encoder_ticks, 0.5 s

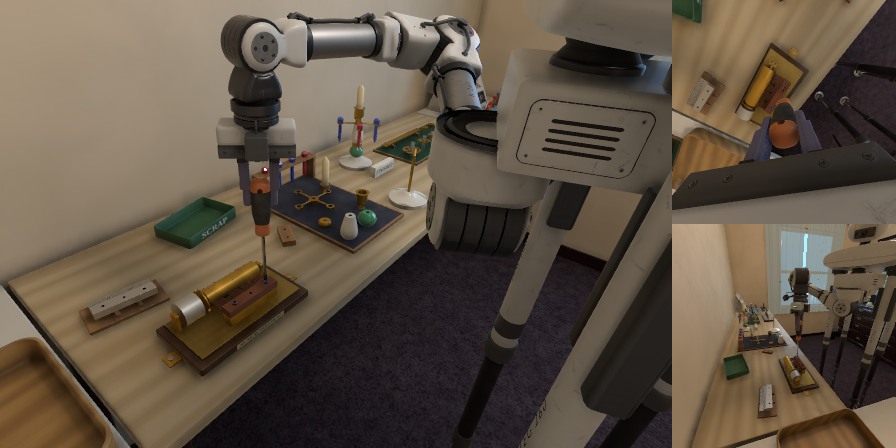R joints 80 110 -70 132 119 -90 119, 558 -38 1039, 0 2 -100, -89 -45 -1, 31. Torso joints 627. Base. Camera 277 458 1348, 25 -81 -54, -95 -32 5
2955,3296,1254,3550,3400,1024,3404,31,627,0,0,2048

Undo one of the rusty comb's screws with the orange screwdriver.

2916,3214,1269,3549,3361,946,3029,1,627,0,0,2048
